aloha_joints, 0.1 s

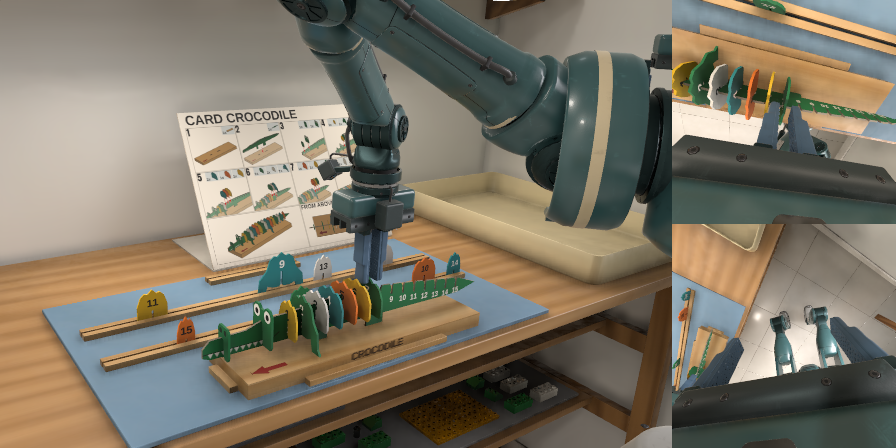R joints 118 7 -90 81 -63 97 -104, 415 39 329, 0 0 -100, 0 -100 0, 110. L joints 36 130 -66 136 98 -52 59, 190 459 113, 1 1 -100, 75 -66 0, 13. Torso joints 372. Base. Camera -684 311 469, 93 21 -31, 24 -97 4
[0.620, 2.267, -1.160, 2.365, 1.714, -0.906, 1.031, 0.12, 2.057, 0.114, -1.577, 1.408, -1.100, 1.693, -1.819, 1.00, 0.372, 0.000, 0.000, 0.000]

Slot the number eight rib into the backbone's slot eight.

[0.639, 2.293, -1.116, 2.363, 1.774, -0.953, 0.989, 0.12, 2.056, 0.113, -1.577, 1.406, -1.100, 1.693, -1.820, 1.00, 0.372, 0.000, 0.000, 0.000]
